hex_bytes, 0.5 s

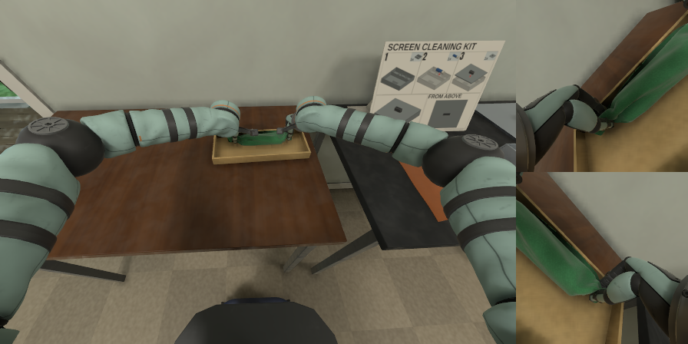R 117 430 502, -1 99 10, -9 -11 99, 0, tips 13 29 106, 17 42 105, 4 40 107. L -82 431 482, -1 99 10, 9 10 -99, 0, tips 13 -31 105, 18 -44 106, 3 -43 106. Base. Head -2 38. Camera 453, 1 80 61, 100 -1 0

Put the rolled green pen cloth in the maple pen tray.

8007D27F9800800800E247F56DD83281190C8327F68FF8227FA8287EE800800800E0A7EF90B830809704829803725821800800800800800
